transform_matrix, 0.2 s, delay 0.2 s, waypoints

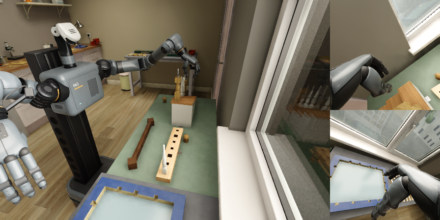R 472 -546 383, 0 0 -100, 91 -42 0, 96, tips 17 -13 122, 29 106 123, 6 107 125, -18 107 121. L 676 308 371, 2 1 -100, -100 -9 -2, 28, tips 17 -25 123, 26 -69 125, 6 -69 125, -13 -41 67. Base. Camera 872 -682 703, -30 81 -50, 94 34 -2
right matrix: 0.424 0.906 0.005 0.472 0.906 -0.424 0.001 -0.546 0.003 0.004 -1.000 0.383; gripper: 0.096; thumb: 0.017 -0.013 0.122; index: 0.029 0.106 0.123; middle: 0.006 0.107 0.125; ring: -0.018 0.107 0.121
left matrix: 0.089 -0.996 0.019 0.676 -0.996 -0.089 0.014 0.308 -0.013 -0.020 -1.000 0.371; gripper: 0.028; thumb: 0.017 -0.025 0.123; index: 0.026 -0.069 0.125; middle: 0.006 -0.069 0.125; ring: -0.013 -0.041 0.067
base: 0.000 0.000 0.000

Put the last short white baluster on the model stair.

right matrix: 0.423 0.906 0.005 0.471 0.906 -0.423 0.002 -0.546 0.004 0.003 -1.000 0.383; index: 0.029 0.106 0.124
left matrix: 0.090 -0.996 0.027 0.694 -0.996 -0.090 0.023 0.211 -0.021 -0.029 -0.999 0.348; gripper: 0.029; thumb: 0.017 -0.024 0.123; middle: 0.006 -0.071 0.125; ring: -0.013 -0.041 0.066
